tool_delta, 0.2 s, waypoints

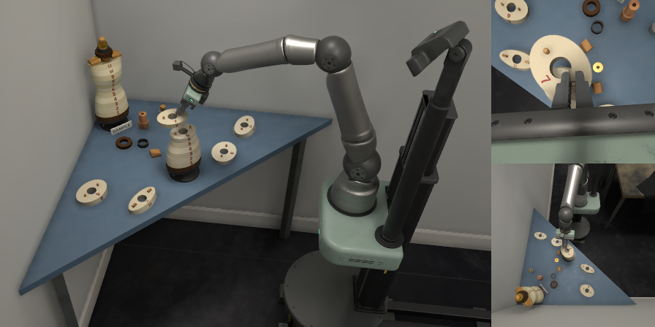R -150 1105 1393, -47 88 8, 17 0 99, 6. Base. Camera 1364, 4 69 72, 100 -6 0

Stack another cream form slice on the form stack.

R479503492510502482494 B500500500
